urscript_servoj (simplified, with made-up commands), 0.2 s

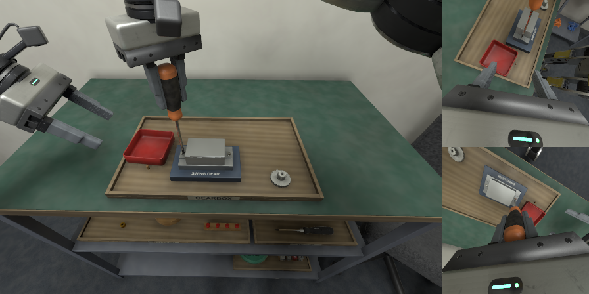R joints 111 -7 -87 68 -71 98 -144, 406 106 198, 0 0 -100, -66 75 0, 29. L joints 29 59 -3 114 -75 96 -39, 388 253 139, 13 -64 -75, -98 -21 0, 75. Torso joints 363. Base. Head 3 46. Camera 120 4 377, 69 4 -72, 6 -100 0
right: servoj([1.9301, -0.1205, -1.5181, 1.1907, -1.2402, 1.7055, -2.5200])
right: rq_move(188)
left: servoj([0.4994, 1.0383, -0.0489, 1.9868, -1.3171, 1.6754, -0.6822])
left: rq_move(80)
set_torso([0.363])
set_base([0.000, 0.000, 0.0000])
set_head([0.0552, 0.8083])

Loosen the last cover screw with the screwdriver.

right: servoj([1.9236, -0.1190, -1.5186, 1.1960, -1.2457, 1.7022, -2.5481])
right: rq_move(211)
left: servoj([0.5009, 1.0377, -0.0500, 1.9854, -1.3172, 1.6760, -0.6826])
set_base([0.000, 0.000, 0.0003])
